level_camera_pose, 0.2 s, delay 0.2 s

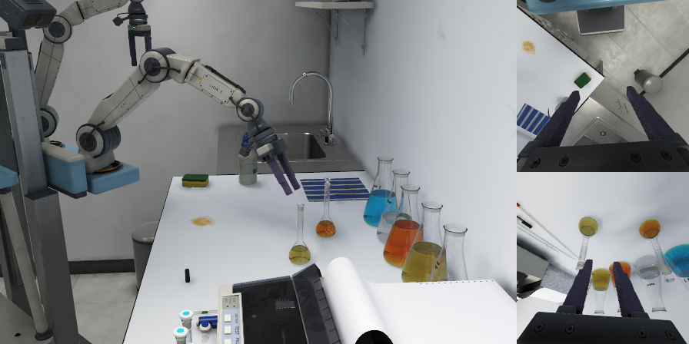R 87 493 1318, 46 84 -28, 54 -2 84, 34. L -427 218 1889, 0 100 0, -75 0 66, 80. Camera 684, 0 32 95, 100 1 0
R522623580546584472554498584034 L393554722500600500425500566080

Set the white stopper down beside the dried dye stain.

R503631557534586462576499565031
